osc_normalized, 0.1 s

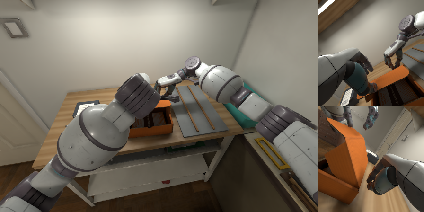R 834 -139 90, -2 34 -94, 6 94 33, 0, tips 21 50 152, 30 65 154, 6 63 154. L 685 -38 230, 39 0 -92, -92 0 -39, 40, tips 21 -28 153, 30 -88 154, 6 -88 154. Base. Head -11 42. Camera 225 -16 596, 73 -14 -67, -19 -98 0

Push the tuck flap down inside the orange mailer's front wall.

[-0.003, 0.104, -0.050, 0.002, 0.019, 0.011, 1.00, 0.000, 0.000, 0.000, 0.000, 0.000, 0.000, 0.000, 0.000, 0.000, 0.000, 0.000, 0.000, 0.000, 0.000, 0.000, 0.32, 0.000, 0.000, 0.000, 0.000, 0.000, 0.000, 0.000, 0.000, 0.000, 0.000, 0.000, 0.000, 0.000, 0.000]
